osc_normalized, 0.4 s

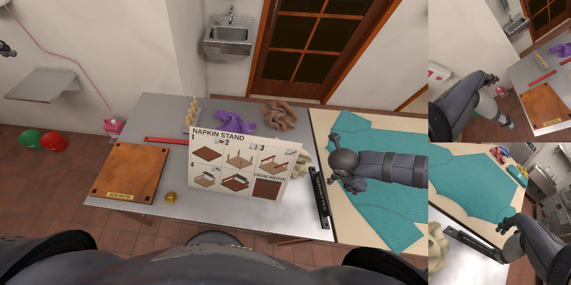R 369 -450 161, 0 0 -100, -3 -100 0, 42, tips 15 18 124, 24 75 126, 6 76 125, -10 40 66, -21 39 60. L 401 461 588, 0 0 -100, -100 0 0, 96, tips 15 12 123, 21 -106 124, 4 -106 125, -13 -107 122, -28 -104 102. Base. Head 3 57. Camera 120 4 790, 54 3 -84, 5 -100 0

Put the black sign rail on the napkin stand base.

[0.004, -0.002, -0.368, 0.002, -0.014, -0.028, 0.28, 0.001, 0.012, 0.000, 0.000, -0.005, -0.006, 0.000, -0.022, 0.000, 0.000, 0.000, 0.000, 0.000, 0.000, 0.000, 0.000, 0.000, 0.000, 0.000, 0.000, 0.000, -1.00, 0.000, 0.000, 0.000, 0.000, 0.000, 0.000, 0.000, 0.000, 0.000, 0.000, 0.000, 0.000, 0.000, 0.000, 0.000, 0.000, 0.000, 0.000, 0.000, 0.000]
